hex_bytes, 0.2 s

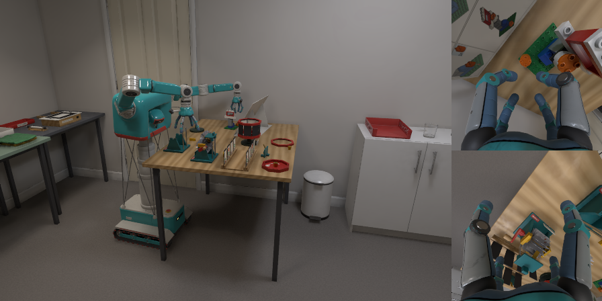R -230 489 1729, -1 100 0, 32 0 95, 126, tips 0 -73 123, 72 0 123, 0 72 123, -72 0 123. L 92 582 2569, -1 100 0, -42 0 -91, 45, tips 0 29 123, 29 0 123, 0 -29 123, -29 0 123. Base. Camera 714, 0 34 94, 100 0 0

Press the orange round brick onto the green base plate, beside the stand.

800800800800800800000800800800800800800800800800800800800749790573800800800A4A800800800800800800800800800800800800800800800
